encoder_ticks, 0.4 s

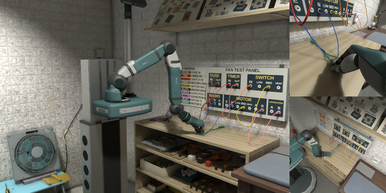R joints -62 51 127 -47 49, 266 467 14, -24 52 -82, 91 42 0, 0, tips 17 38 125, 17 52 126, 7 44 74. Torso joints 660. Base. Camera 1241 -838 457, -75 65 -14, 66 75 -1
1340,2627,3490,1516,2611,0,17,38,125,17,52,126,7,44,74,660,0,0,2048

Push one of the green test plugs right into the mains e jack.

1344,2602,3499,1531,2609,0,19,70,111,23,22,110,7,44,69,660,0,0,2048
